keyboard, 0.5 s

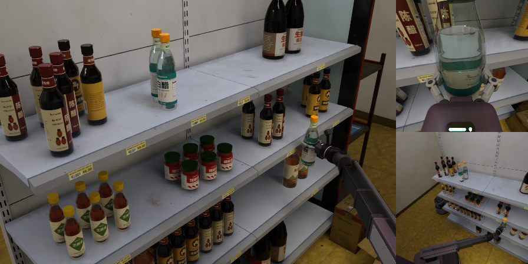R 505 860 1595, -54 -1 84, 84 -1 54, 63. Camera 1247, -1 45 89, 100 1 0

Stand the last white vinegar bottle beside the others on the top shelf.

> r50 w1 x10
